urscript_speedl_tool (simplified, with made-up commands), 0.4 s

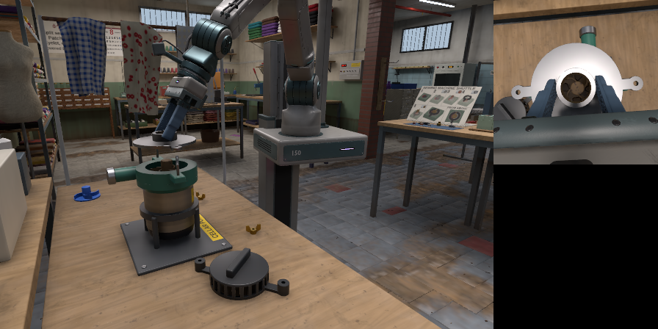R -176 105 651, -46 86 -24, -49 -1 87, 52. Base. Camera 355, 0 27 96, 100 1 0

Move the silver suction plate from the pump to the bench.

speedl(in_tool([0.020, 0.049, 0.009, -0.02, 0.00, 0.04]), a=5)
rq_move(159)
set_base([0.000, 0.000, 0.000])
